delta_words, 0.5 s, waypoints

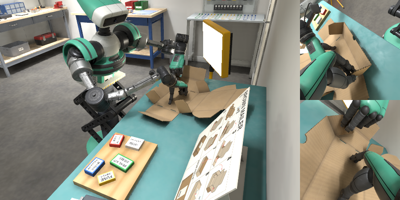R 121 604 988, 7 100 2, 70 -6 71, 96, tips 15 -18 119, 23 106 124, 3 106 125, -10 40 66, -21 39 60. L 130 547 1129, 18 98 12, 54 -20 82, 0, tips 17 -39 124, 24 -52 126, 6 -53 125, -10 -42 56, -22 -42 51. Base. Camera 616, -3 53 85, 100 5 0

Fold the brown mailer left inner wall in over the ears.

R left 2 down 18 near 4 tipnear 1 tipleft 3 close 2t503502501i500500500m503485503r500501500l500500500 L right 36 down 29 near 25 tipaway 5 tipleft 6t499483494i497511496m500506496r500500500l500500500 B500500500
